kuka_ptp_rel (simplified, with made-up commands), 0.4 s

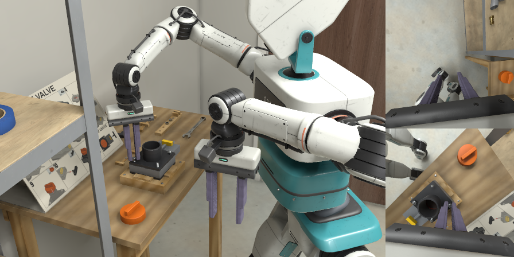R joints 122 36 -125 96 114 -74 136, 482 -208 89, 0 0 -100, 100 4 0, 12. L joints 143 56 -122 127 -59 86 -64, 330 230 168, 0 0 -100, 81 -58 0, 50. Torso joints 320. Base. Camera 583 1008 804, -20 -86 -46, -97 24 -2

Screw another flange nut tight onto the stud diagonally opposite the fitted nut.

R: PTP_REL {A1 0.29, A2 0.00, A3 -0.47, A4 0.11, A5 0.19, A6 0.27, A7 7.58}
R: GRIP(26.8)
L: PTP_REL {A1 -0.01, A2 -0.02, A3 -0.01, A4 0.04, A5 -0.02, A6 -0.04, A7 0.05}
